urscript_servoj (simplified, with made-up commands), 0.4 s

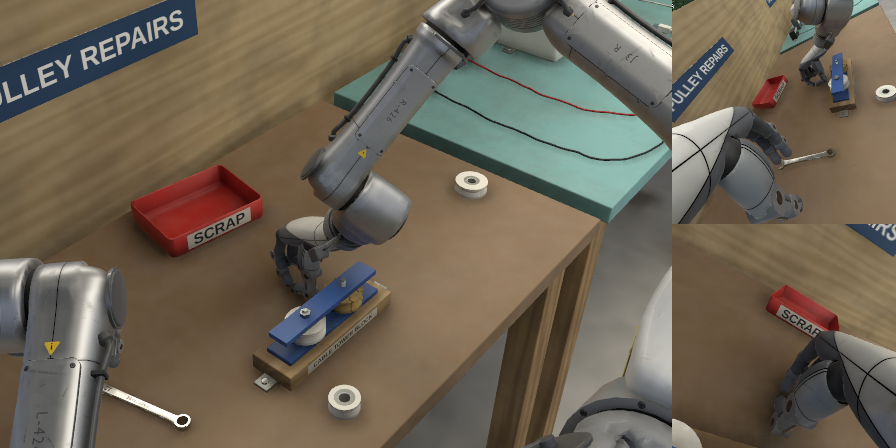R joints 112 32 -126 98 -124 43 -55, 652 -58 7, 8 12 -99, 99 -16 6, 1, tips 18 39 122, 19 64 124, 7 48 69, -11 46 61. L joints 43 77 -23 117 98 -72 -8, 586 324 181, 0 0 -100, -58 82 0, 47, tips 13 -19 134, 26 -82 135, 6 -82 135, -11 -44 71. Torso joints 670. Base. Camera 6 628 861, 50 -61 -61, -77 -64 1
right: servoj([1.9479, 0.5522, -2.1955, 1.7102, -2.1717, 0.7458, -0.9521])
right: rq_move(253)
right: set_thumb([0.018, 0.039, 0.122])
right: set_index([0.019, 0.064, 0.124])
right: set_middle([0.007, 0.048, 0.069])
right: set_ring([-0.011, 0.046, 0.061])
left: servoj([0.7546, 1.3364, -0.4013, 2.0423, 1.7058, -1.2547, -0.1348])
left: rq_move(138)
left: set_thumb([0.013, -0.019, 0.134])
left: set_index([0.026, -0.082, 0.135])
left: set_middle([0.006, -0.082, 0.135])
left: set_ring([-0.011, -0.044, 0.071])
set_torso([0.670])
set_base([0.000, 0.000, 0.0000])

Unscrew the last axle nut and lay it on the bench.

right: servoj([1.9485, 0.5516, -2.1954, 1.7091, -2.1697, 0.7456, -0.9533])
right: rq_move(225)
right: set_thumb([0.017, 0.030, 0.122])
right: set_index([0.018, 0.070, 0.124])
right: set_middle([0.007, 0.048, 0.075])
right: set_ring([-0.011, 0.045, 0.067])
left: rq_move(140)
left: set_thumb([0.014, -0.019, 0.134])
left: set_ring([-0.011, -0.044, 0.072])
